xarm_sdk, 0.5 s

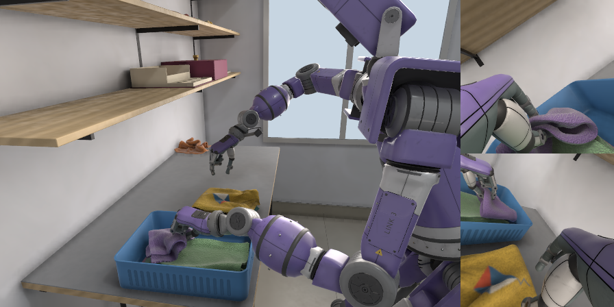R 529 -245 158, 11 10 -99, 75 64 14, 28, tips 15 17 124, 15 76 125, 6 44 74, -10 40 66. L 576 76 93, 60 -10 -79, -78 13 -61, 0, tips 14 -37 123, 17 -56 125, 6 -45 63, -10 -43 56. Base. Camera 270 745 569, 21 -93 -32, -98 -21 -3
right.set_servo_cartesian([528.8, -244.7, 158.3, 171.8, -0.2, 130.3])
right.set_gripper_position(244)
right.move_thumb(15.2, 17.4, 124.2)
right.move_index(15.1, 76.1, 124.9)
right.move_middle(6.2, 43.7, 73.9)
right.move_ring(-10.0, 40.2, 66.4)
left.set_servo_cartesian([576.4, 76.4, 92.6, -142.4, -0.1, -99.8])
left.set_gripper_position(0)
left.move_thumb(14.0, -36.5, 123.3)
left.move_index(17.2, -56.4, 124.5)
left.move_middle(6.4, -44.7, 62.5)
left.move_ring(-10.0, -43.2, 55.8)
base.move(0.0, 0.0, 0.0)

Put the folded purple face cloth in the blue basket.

right.set_servo_cartesian([528.8, -244.5, 158.4, 171.8, -0.2, 130.3])
right.set_gripper_position(245)
right.move_thumb(15.3, 17.8, 124.1)
right.move_index(15.1, 76.2, 124.9)
right.move_middle(6.2, 43.7, 73.8)
right.move_ring(-9.5, 40.2, 66.3)
left.set_servo_cartesian([572.6, 75.9, 87.3, -143.1, -0.1, -99.8])
left.move_thumb(17.6, -55.0, 115.9)
left.move_index(19.7, -37.3, 115.8)
left.move_middle(6.4, -44.5, 63.2)
left.move_ring(-10.0, -43.0, 55.5)
base.move(0.0, 0.1, 0.0)
